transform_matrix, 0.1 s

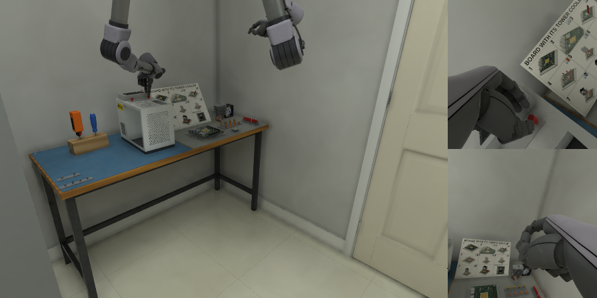R 418 -141 1331, 13 60 -79, 75 46 47, 0, tips 33 78 95, 26 110 121, 5 40 64, -11 38 58, -27 36 55. L 419 469 1046, 8 15 -99, -74 -66 -16, 20, tips 15 -30 124, 22 -64 125, 5 -66 125, -11 -40 64, -27 -38 57. Base. Camera -925 -478 1353, 87 31 -38, 34 -94 1
right matrix: -0.644 0.754 0.128 0.418 0.657 0.460 0.597 -0.141 0.391 0.469 -0.792 1.331; gripper: 0.000; thumb: 0.033 0.078 0.095; index: 0.026 0.110 0.121; middle: 0.005 0.040 0.064; ring: -0.011 0.038 0.058; little: -0.027 0.036 0.055
left matrix: 0.670 -0.738 0.083 0.419 -0.740 -0.655 0.149 0.469 -0.056 -0.161 -0.985 1.046; gripper: 0.020; thumb: 0.015 -0.030 0.124; index: 0.022 -0.064 0.125; middle: 0.005 -0.066 0.125; ring: -0.011 -0.040 0.064; little: -0.027 -0.038 0.057
base: 0.000 0.000 0.000

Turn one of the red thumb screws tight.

right matrix: -0.645 0.754 0.128 0.418 0.657 0.460 0.597 -0.141 0.391 0.469 -0.792 1.331; little: -0.027 0.035 0.055
left matrix: 0.940 -0.330 0.081 0.421 -0.339 -0.928 0.153 0.468 0.025 -0.171 -0.985 1.040; ring: -0.011 -0.041 0.064; little: -0.027 -0.038 0.058
